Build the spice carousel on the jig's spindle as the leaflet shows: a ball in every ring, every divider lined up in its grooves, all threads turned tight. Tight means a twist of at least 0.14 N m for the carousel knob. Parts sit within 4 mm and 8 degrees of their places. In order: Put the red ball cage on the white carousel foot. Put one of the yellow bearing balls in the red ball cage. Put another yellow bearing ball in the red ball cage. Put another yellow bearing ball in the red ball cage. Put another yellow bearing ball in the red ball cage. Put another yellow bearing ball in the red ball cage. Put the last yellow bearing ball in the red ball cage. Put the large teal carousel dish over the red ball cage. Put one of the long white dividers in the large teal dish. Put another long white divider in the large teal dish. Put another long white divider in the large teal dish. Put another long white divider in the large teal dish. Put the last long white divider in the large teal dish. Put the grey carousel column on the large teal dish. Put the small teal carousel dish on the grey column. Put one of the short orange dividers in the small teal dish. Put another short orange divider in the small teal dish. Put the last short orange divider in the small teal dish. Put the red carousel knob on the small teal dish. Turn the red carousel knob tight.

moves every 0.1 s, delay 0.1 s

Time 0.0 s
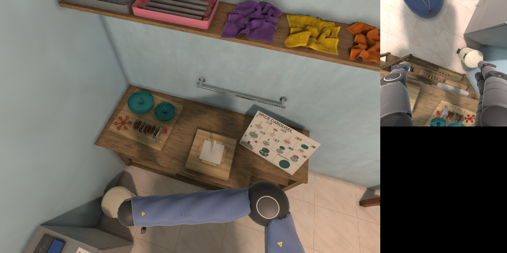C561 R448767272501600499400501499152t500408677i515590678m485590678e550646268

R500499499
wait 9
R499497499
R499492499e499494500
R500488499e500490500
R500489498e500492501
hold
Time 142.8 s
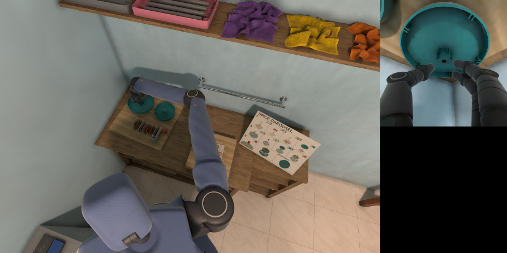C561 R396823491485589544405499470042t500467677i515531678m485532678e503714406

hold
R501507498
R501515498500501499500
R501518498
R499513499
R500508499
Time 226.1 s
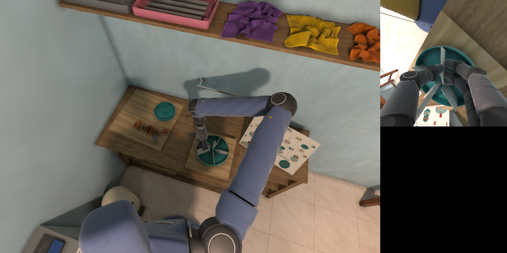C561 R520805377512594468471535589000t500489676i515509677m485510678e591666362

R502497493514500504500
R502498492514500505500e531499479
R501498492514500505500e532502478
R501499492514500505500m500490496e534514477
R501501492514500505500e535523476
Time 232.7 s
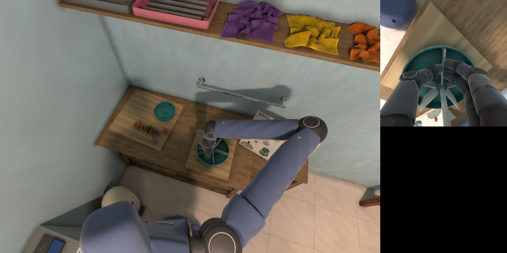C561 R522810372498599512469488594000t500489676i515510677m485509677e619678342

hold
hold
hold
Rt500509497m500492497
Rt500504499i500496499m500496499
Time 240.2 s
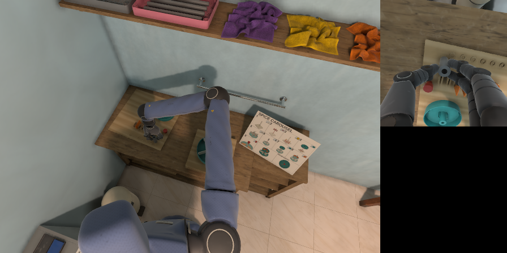C561 R433822403498600501403498526017t500479676i515518678m485519678e527681383

R500488499
R503477498500499500500
R514467495500496500500t500510497i500491497
R527462492500492500500
R539464491500489500500t500511496m500492497e538471492
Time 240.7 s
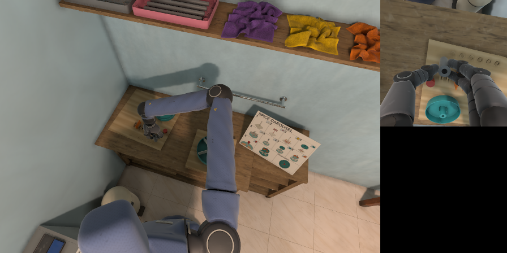C561 R438812402498600501402498521017t500479676i515518678m485519678e536672382

R546469489500487499500i500490496e544471489
R547471489500486499500e546475487
R548472489499486499500e548477484
R549471489499486499500e547478482
R549472488499486499500e548479479
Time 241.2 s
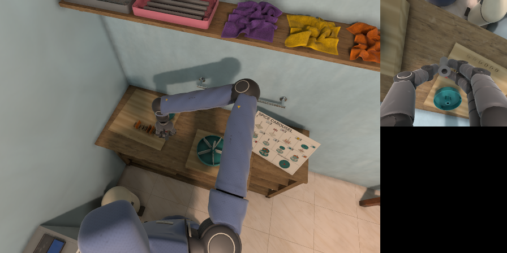C561 R463795397498600501400498497017t500479676i515518678m485518678e561658373

R548472488499486499500e547479477
R549471489499486499500e548480474
R548471489500486499500e547482472
R548472489500486499500e546485470
R549472489499486499500e546486468
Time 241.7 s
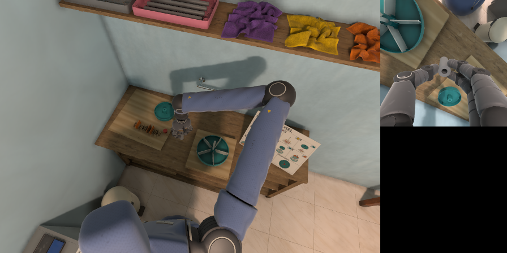C561 R489780391497600501405498470017t500479676i515518678m485518678e587647358

R549471489499486499500e544488466
R549471488499486499500e543490464
R549471489500486499500e543492461
R547472489500487499500
R544474490499488498500
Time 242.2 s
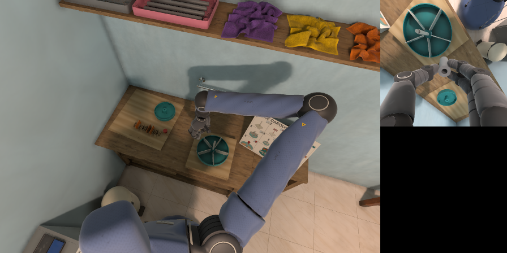C561 R516765385497600500416497447017t500479676i515518678m485518678e612641337

R538479491499489498500
R531485493500491499500e523501474
R520494495500494499500
R510502497
R503504499499499499500
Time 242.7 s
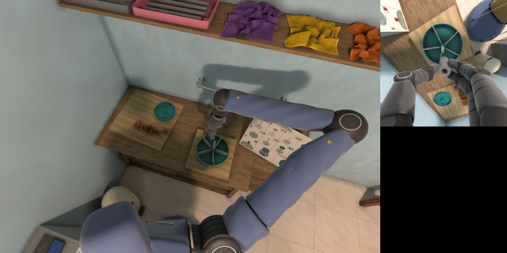C561 R533758381497600500425498434017t500479676i515517678m485518678e623642325

hold
R499498499500499499500
R499498498
hold
hold
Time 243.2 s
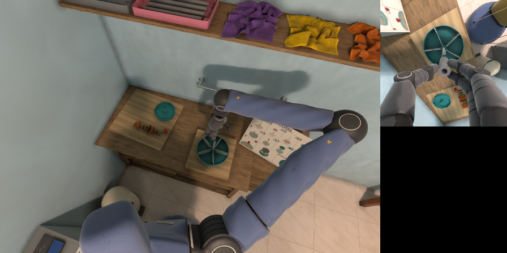C561 R534759381498600499426498433017t500479676i515517678m485518678e622642326

hold
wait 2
R500499498
R501500496
R502500495
R502500495
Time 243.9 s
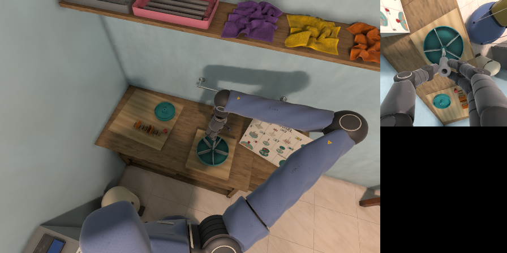C561 R535760380498600499426498433017t500479676i515517678m485518678e623643325

R502501495500501499500
R502502495
R502502495
R502502495
R502502496
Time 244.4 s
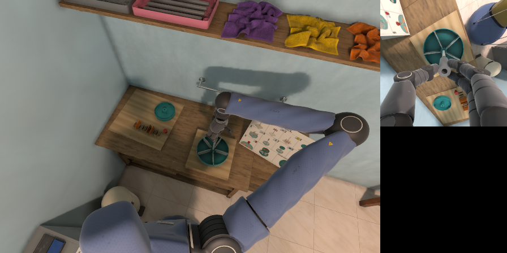C561 R536761378499600499425499433017t500479676i515517678m485518678e624644324

R501502497
R500502498
R499502498
R499503499
R499504499
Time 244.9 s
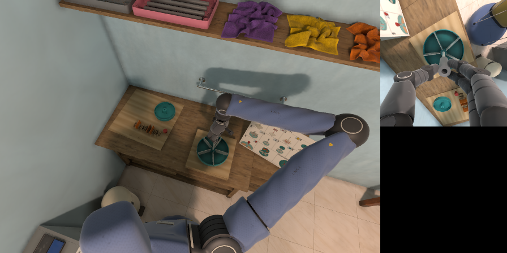C561 R537764377499600499426499433017t500479676i515517678m485518678e625645324

R499505499
R499505498
R499504499
R499504499
R498503499
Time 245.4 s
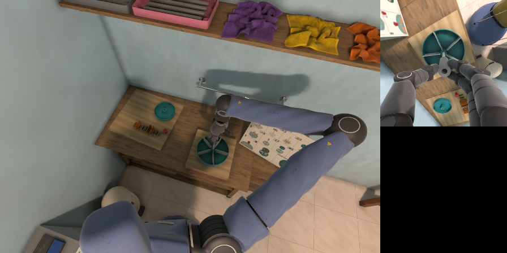C561 R537767377499600499425499433017t500479676i515517678m485518678e625647325

hold
hold
hold
R499507498e502503500
R499516498
R500524499
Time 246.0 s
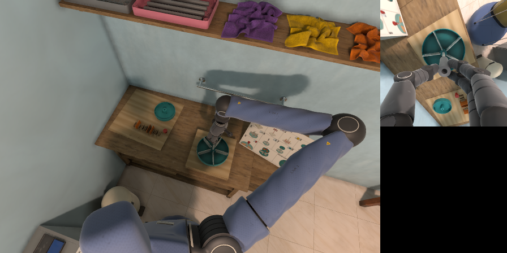C561 R537770377499600499426498433017t500479676i515517678m485518678e624648327

R500527499
R499528499e505527506
R499528498501500500500e505529506
R500528498
R499525498
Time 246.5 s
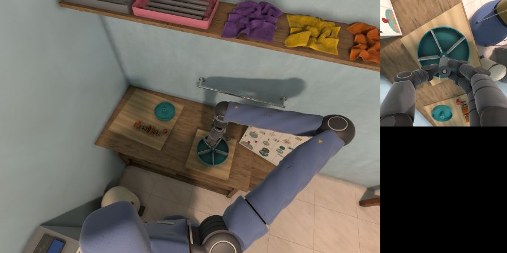C561 R537786377499600499426499433017t500479676i515517678m485518678e624659331

R499519499
R499512499e505517500
R499505498
hold
R499499499
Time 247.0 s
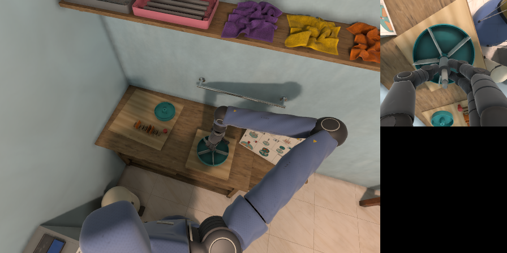C561 R537794377499600499426499433017t500479676i515517678m485518678e625664333

hold
hold
R499500499
R499502499
R499502499
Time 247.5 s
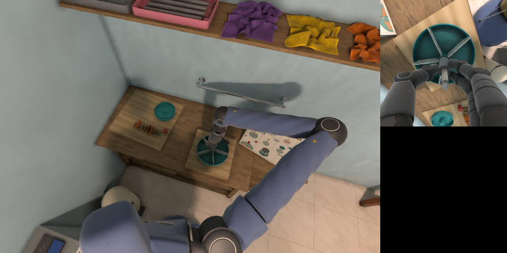C561 R537795377499600499426499433017t500479676i515517678m485518678e625665333

R499502499
R499498499
hold
hold
hold
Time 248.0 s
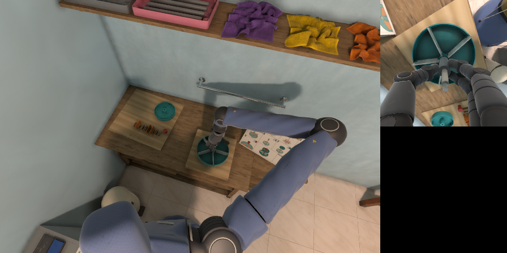C561 R537795377499600499426499433016t500479676i515517678m485518678e625665333

hold
hold
hold
Rt500510496i500491497m500493498
Rt500505499i500496499m500497500
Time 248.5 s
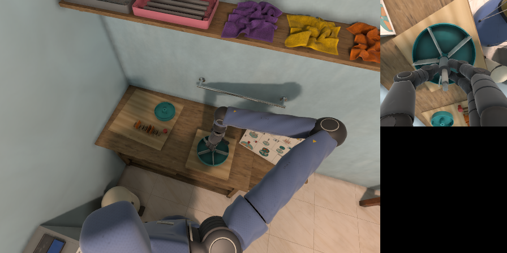C561 R537795377499600499426499433017t500479676i515517678m485518678e625665333

Rt500499500i500501500m500501500
Rt500498500i500502500m500502500
Rt500497500i500503500m500503500
Rt500496500i500504500m500504500
Rt500491500i500512500m500510500
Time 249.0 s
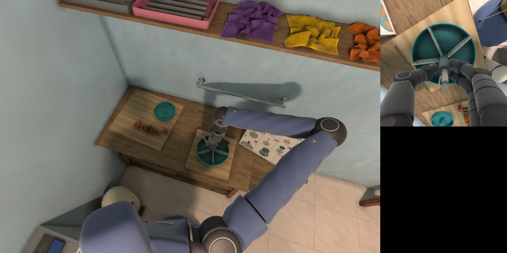C561 R537795377499600499426499433024t500475677i515521678m485522678e625665333

hold
Rm500507500
hold
Rt500499500
R498492499m500501500
